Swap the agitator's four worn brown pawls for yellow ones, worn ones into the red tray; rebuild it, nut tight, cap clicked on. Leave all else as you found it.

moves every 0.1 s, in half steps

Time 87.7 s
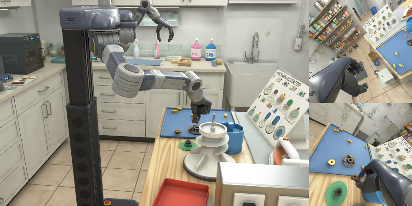C520 R548626547500600500556500583000t515538624i516558625m507545563r490542556l478541551e475562477 L515558697500600500401500510040t515481624i521426625m504425625r488425622l473423609e447569719

R468426395500526500500
R466428395500526502500
R466430395500526502500e409462482
R466442391500526502500e411466490
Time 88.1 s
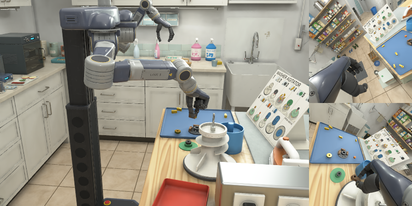C520 R541611524501600500572499570000t515538624i516558625m507545563r490542556l478541551e454553471 L515558697500600500401500511040t515481624i521426625m504425625r488425622l473423609e447569719

R463464383500526502500e418484499
R463496379500528500500e418498505
R465526381500528500500
R465548383498526502500
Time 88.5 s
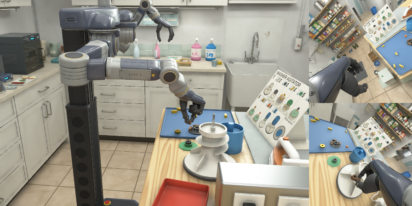C520 R533609498500600501585499553000t515538624i516558625m507545563r490542556l478541551e436553472 L515558697500600500401500511040t515481624i521426625m504425625r488425622l473423609e447569719

R465556387498524500500e455532516
R463560389500526500500e461528516
R463560389500526500500e473532515
R466562391498526500500e485534513
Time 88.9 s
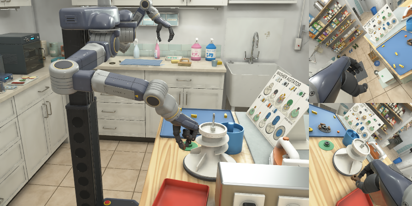C520 R525622473500600501593500535000t515538624i516558625m507545563r490542556l478541551e427560475 L515558697500600500401500511040t515481624i521426625m504425625r488425622l473423609e447569719

R466562391498526500500e491534512
R464560391498526500500e500534510
R465560389498526500500e510532508
R468562401498524500500e520532505
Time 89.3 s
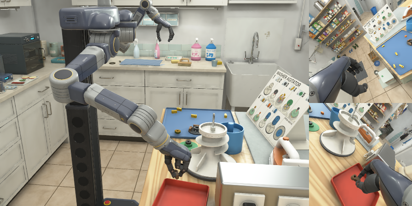C520 R518636448500600501599500516000t515538624i516558625m507545563r490542556l478541551e427568477 L515558697500600500401500511040t515481624i521426625m504425625r488425622l473423609e447568719

R475562419498520500500e526532505
R484560447498512500500e528532505
R493556478t502510497r500501500e524530507
R498542496t501505499i500495499e516522507
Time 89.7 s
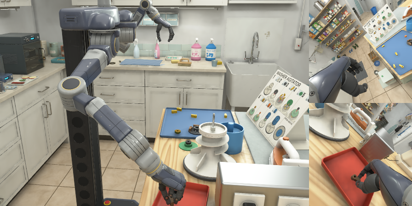C520 R514650436500600501600500506000t515538624i516558625m507545563r490542556l478541551e433575479 L515558696500600500401500511040t515481624i521426625m504425625r488425622l473423609e447569719

R500528502t500499500i500501500r500499500
R498514502t500498500i500502500r500499500
Rt500497500i500503500
R498500500t500497500i500504500
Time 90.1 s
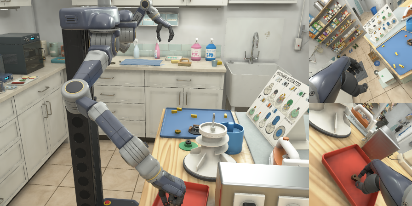C520 R514654436500600500600500506002t515535624i516561625m507545563r490541556l478541551e435577480 L515558697500600500401500511040t515481624i521426625m504425625r488425622l473423609e447568719

Rt500497500
Rt500496500i500501500m500500502r500500503l500499503
Ri499500500m500499507r500499503
Ri499500500m500499505r500499507l501498506
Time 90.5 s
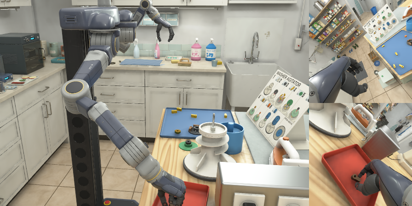C520 R514654436500600500600500506008t515531624i516563625m507544565r490541558l478541553e435577480 L515558696500600500401500511040t515481624i521426625m504425625r488425622l473423609e447569719

R500496504m500499508l500500504
Rt500499500l500500503
Rm499500505r500500502l500500502
Rr500500502
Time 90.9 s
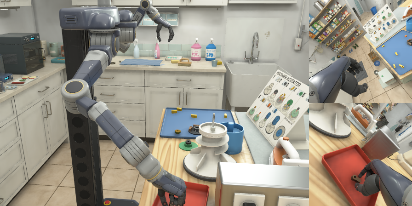C520 R514654436500600500600500506008t515530624i515564625m506543573r490540564l478540558e435577480 L515558696500600500401500511040t515481624i521426625m504425625r488425622l473423609e447568719

Rr500500502
R498494500m500500501r500500502l501500501
R498476502
R498456506500502500500t500502500i500498500l501500501
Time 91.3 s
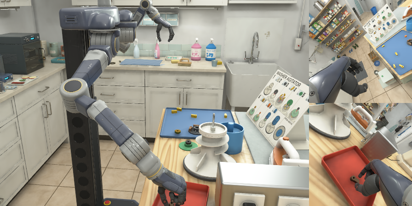C520 R514651436500600500600500506008t515530624i515564625m506543574r490540566l479540559e434576479 L515558696500600500401500511040t515481624i521426625m504425625r488425622l473423609e447568719

R503438526500504500500t500501500i500499500e466466493
R508430552500504500500e456456494
R513434584500508500500e450454498
R520442607500510500500e456450498
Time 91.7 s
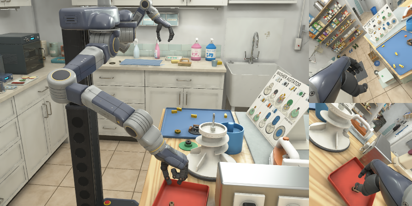C520 R517636450500600499600500501007t515531624i515563625m506543574r490540566l479539559e425568478 L515558696500600500401500511040t515481624i521426625m504425625r488425622l473423609e447569719

R523444619502510500500e472442493
R523444621502512500500e484438491
R525444619502512500500e502444488
R525444619502512500500e513458487
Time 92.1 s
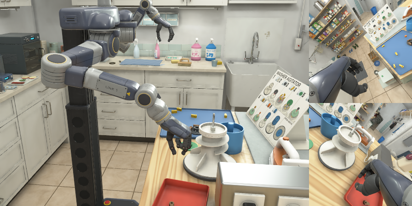C520 R523624476499600499600501493007t515531624i515563625m506543574r490540566l479539559e421555476 L515558697500600500401500511040t515481624i521426625m504425625r488425622l473423609e447568719

R525444619502512498500e521474487
R525446619502512498500
R523452615502512500500
R523462609500510500500
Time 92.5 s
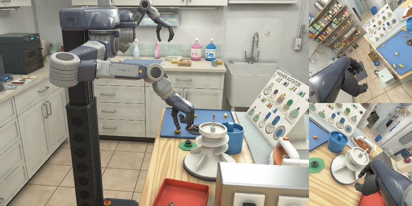C520 R528613502500600500599500484007t515531624i515563625m506543574r490540566l479539559e429553473 L515558697500600500401500510040t515481624i521426625m504425625r488425622l473423609e447568719

R522488605500510500500
R520514603502510500500e598544496
R520538607502510500500
R523552613500512500500
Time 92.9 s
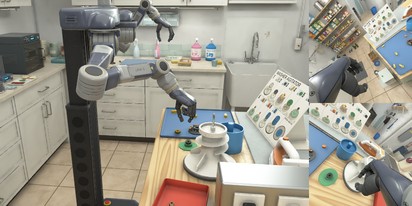C520 R533618526500600500597500477007t515531624i515563625m506543574r490540566l479539559e450563473 L515558697500600500401500511040t515481624i521426625m504425625r488425622l473423609e447568719

R523556617500512500500e628580545
R523556617500510500500e623574561
R523556615500510500500e613572577
R521556615500512500500e602566592
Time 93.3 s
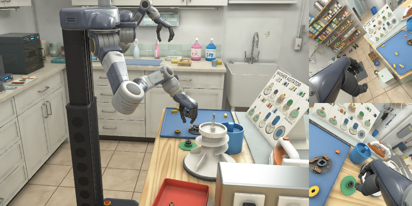C520 R539631551500600500595501468007t515531624i515563625m506543574r490540566l479539559e477581486 L515558697500600500401500511040t515481624i521426625m504425625r488425622l473423609e447569719

R521556617500512498500e588558602
R521556613500510498500e574550607
R518550601500508500500e558538600
R515542583500506500500e543526584
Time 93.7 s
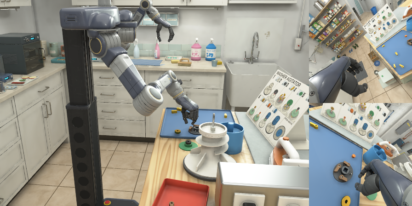C520 R544642575499600500592501461007t515531624i515563625m506543574r490540566l479539559e493592508 L515558697500600500401500510040t515481624i521426625m504425625r488425622l473423609e447569719

R510534554500504498500e524516555
R503526526502502498500
hold
R498502498
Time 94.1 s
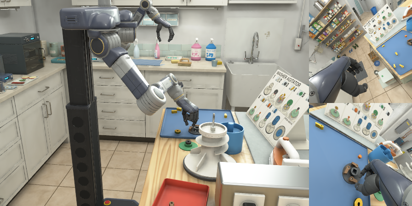C520 R545647581500600500591500459007t515531624i515563625m506543574r490540566l479539559e496594516 L515558697500600500401500511040t515481624i521426625m504425625r488425622l473423609e447568719

hold
hold
R498498500
hold
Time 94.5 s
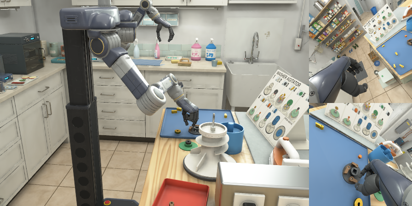C520 R545647581500600500592500460007t515531624i515563625m506543574r490540566l479539559e496594516 L515558697500600500401500511040t515481624i521426625m504425625r488425622l473423609e447569719

hold
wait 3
R496500496
hold
hold
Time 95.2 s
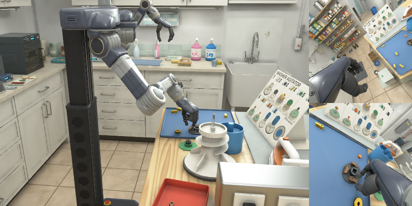C520 R545647581500600500592500460007t515531624i515563625m506543574r490540566l479539559e496594516 L515558697500600500401500511040t515481624i521426625m504425625r488425622l473423609e447569719

R498502498
R498512498500498500500
R496520498500496500500t500504500i500496500
R496524496500496500500i500495500
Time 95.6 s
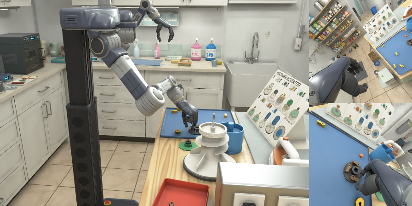C520 R544650581500600500592500461004t515533624i515561626m506543574r490540566l479539559e495595516 L515558697500600500401500511040t515481624i521426625m504425625r488425622l473423609e447569719

R498522498500496500500t500505500i501495500
R498512498t500504500i501495500
Rt500501500i500498500
Rt501505498i501495498m500500499r500500499
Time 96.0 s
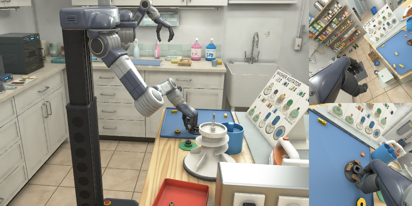C520 R544652580500600500593500463001t515535625i516558626m506543574r490540566l479539559e494596516 L515558697500600500401500511040t515481624i521426625m504425625r488425622l473423609e447569719

Rt501509497i501491497m500500497r500500497l500500498
Rt501511496i502489496
Rm500500497r500500497l500500497
Rt501510497i502488496m500500497r500500497
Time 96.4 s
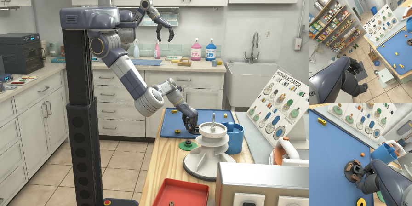C520 R545653580500600500593500463000t515537624i516558626m506544571r490540563l479540557e494596516 L515558697500600500401500511040t515481624i521426625m504425625r488425622l473423609e447569719

Rm500500497l501501498
R496500500m500500497r500500497l501501498
R496492500m500500497r500500497l500501498
R496482498
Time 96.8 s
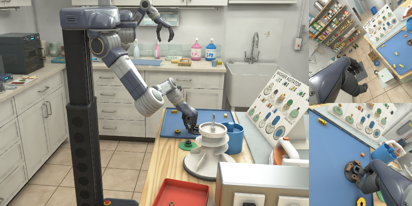C520 R544652581500600500593500463000t515536624i516557625m506544567r490540560l479541554e495596516 L515558697500600500401500511040t515481624i521426625m504425625r488425622l473423609e447569719

R498472498m500500497r500501497l500500498e510488496
R498466494
R497456472m500500497l500501498
R492448446
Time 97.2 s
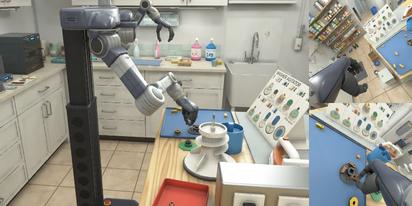C520 R544643577500600500593500463000t515536624i516557625m506544564r490541557l478541552e495593513 L515558697500600500401500511040t515481624i521426625m504425625r488425622l473423609e447569719

R489442418m500501498r499501499e471472427
R486438396e454464412
R483436387e440460408
R483436387r500502499l500500499e432456415
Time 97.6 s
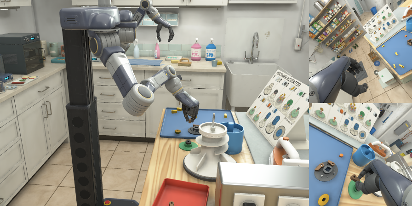C520 R541630554500600500593500463000t515536624i516557625m506545563r490542556l478542552e485586495 L515558697500600500401500511040t515481624i521426625m504425625r488425622l473423609e447569719

R483436389e425452421
R483436387e415448429
R483438387e407448440
R483440387e406446452
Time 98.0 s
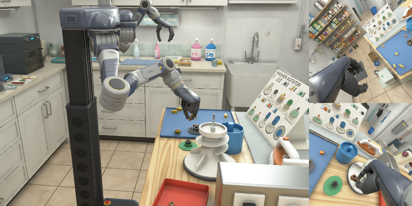C520 R538616529500600500593500463000t515536624i516557625m506545563r490543556l478542551e466575479 L515558697500600500401500511040t515481624i521426625m504425625r488425622l473423609e447569719

R483444385
R483454381500502500500
R483476377e400470490
R483500375e406478500
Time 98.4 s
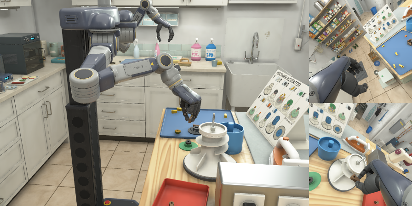C520 R534608503500600500593500462000t515536624i516557625m506545563r490543556l478542551e444566474 L515558697500600500401500511040t515481624i521426625m504425625r488425622l473423609e447569719

R483520375e420492509
R483534377e434498513
R483540377
R483542379
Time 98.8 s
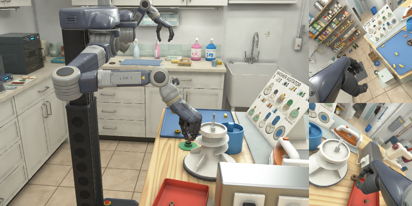C520 R531616475500600500593500462000t515536624i516557625m506545563r490543556l478542551e429565476 L515558697500600500401500511040t515481624i521426625m504425625r488425622l473423609e447568719

R481542381
R481540379500502500500e494502502
R483540379e506504500
R483542383e516512499
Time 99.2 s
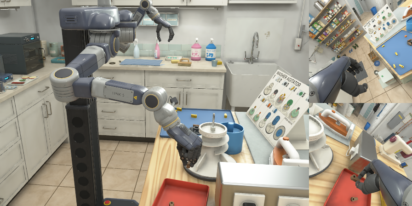C520 R528625448500600501592501461000t515536624i516557625m506545563r490543556l478542551e428566477 L515558697500600500401500511040t515481624i521426625m504425625r488425622l473423609e447568719

R484550397e522520501
R487562416e530530503
R492580448e530540509
R495594480e527546515
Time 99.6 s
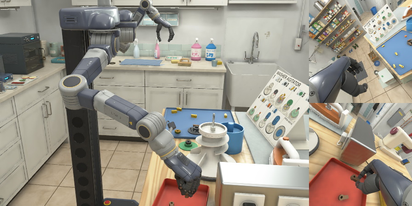C520 R525641432500600501592501461000t515536624i516557625m506545563r490543556l478542551e434573477 L515558696500600500401500511040t515481624i521426625m504425625r488425622l473423609e447569719

R498582496e523540515
R500560502t501508498i501492497e517530513
R498538502t500503499i500497499e510520508
R498522502t500499500i500501500
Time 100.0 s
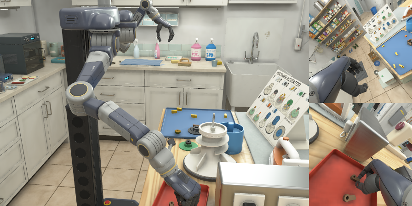C520 R525653432500600501592500461001t515535624i516557625m506545563r490543556l478542551e438580480 L515558696500600500401500511040t515481624i521426625m504425625r488425622l473423609e447569719

R498510502t500498500i500502500
Rt500497500i499503500
Rt500496500i499504500
Rt500496500i499505500m500498503r500498504l501498504
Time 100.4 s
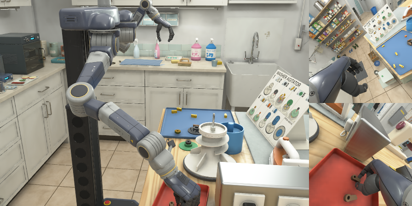C520 R525654432500600500592500461006t515531624i515561625m506545563r490543556l478542551e439580480 L515558696500600500401500510040t515481624i521426625m504425625r488425622l473423609e447569719

Rm500498505r500499503l500499503
Rm500499508r500498507l501498506
R498496502r500500504
Rm500500504r500499503l500500502
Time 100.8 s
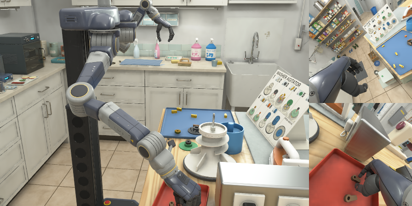C520 R526654432500600500592500461009t514530624i515564626m507543571r490541562l479539557e438580480 L515558696500600500401500511040t515481624i521426625m504425625r488425622l473423609e447569719

Rm500500502r500500502l500500502
Rm500500502r500500502
Rm500500502r500500502l501499503
Rr500500502
R498488502m500501502
R498468502r500499501
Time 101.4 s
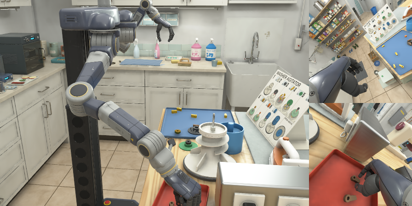C520 R526652432500600500592500461009t514529624i515564626m507543574r490541565l479539560e438580480 L515558696500600500401500511040t515481624i521426625m504425625r488425622l473423609e447569719

R498440502
R498408504e477456483
R501396518t501503499i501496499m499500500e473444481
R508406546t501507498i501492498m500500498r500500498l500501498
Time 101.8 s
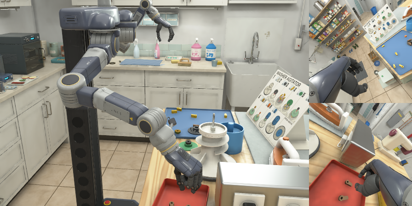C520 R526633435500600500592500461007t515531624i516562625m506544574r490540566l479539560e433571477 L515558696500600500401500511040t515481624i521426625m504425625r488425622l473423609e447568719

R515424575t500502500i500498500m500500499r500500501l500501500
R522438601t500504499i500496499m500500498r500500499l500500499
R527446615t500497501i500504501m500500501r500500501l500500501e492476494
R527450619i499503501e506478492
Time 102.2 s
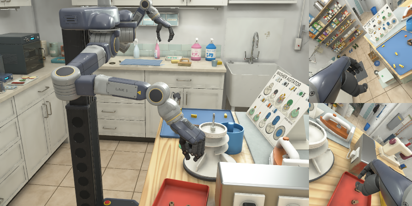C520 R532619458500600500592500461003t515533623i516560625m506544573r490540565l478539559e429565476 L515558697500600500401500510040t515481624i521426625m504425625r488425622l473423609e447569719

R527450617500502500500i499504501e520480489
R527450617e529482487
R527454619e545486486
R527462621e562492487
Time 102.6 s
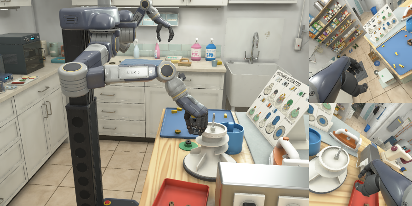C520 R538609484500600499592500460007t515531624i515562625m507544574r490540566l478539559e436561473 L515558697500600500401500511040t515481624i521426625m504425625r488425622l473423609e447569719

R529472623e578498491
R529484625e592504496
R527496625e602508504
R527506625502502500500e613514515
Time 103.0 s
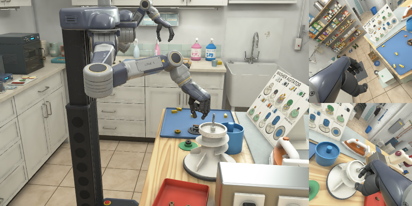C520 R544607512500600500592500460007t515531624i515562625m507544574r490540566l478539559e455561472 L515558697500600500401500511040t515481624i521426625m504425625r488425622l473423609e447569719

R527522623e617522529
R525542619e612530541
R525556611e602538552
R522566607e593542562
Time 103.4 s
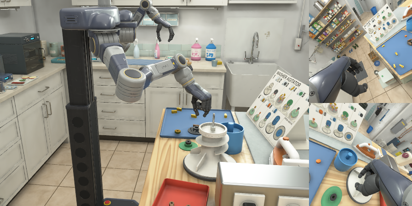C520 R551617538500600500591500459007t515531624i515562625m507544574r490540566l478539559e480568481 L515558697500600500401500511040t515481624i521426625m504425625r488425622l473423609e447569719

R522570605e583544571
R522570603e575544579
R522570603500502498500e570542585
R522570605e562538592
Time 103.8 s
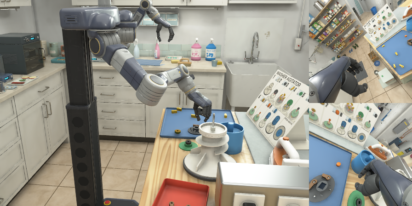C520 R556633561500600500591500459007t515531624i515562625m507544574r490540566l478539560e497577498 L515558697500600500401500510040t515481624i521426625m504425625r488425622l473423609e447569719

R520566597e550534590
R518558585e537526581
R515546563
R507534534
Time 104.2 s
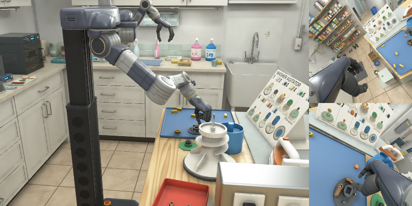C520 R560645578500600500591500459007t515531624i515562625m507544574r490540566l478539560e506583516 L515558697500600500401500511040t515481624i521426625m504425625r488425622l473423609e447568719

R500522512
R498508502
hold
hold
hold
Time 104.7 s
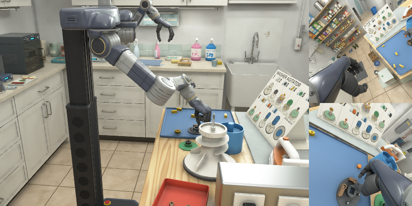C520 R560647579500600500591500459007t515531624i515562625m507544574r490540566l478539560e506585518 L515558697500600500401500511040t515481624i521426625m504425625r488425622l473423609e447569719

hold
hold
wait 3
R498500496
hold
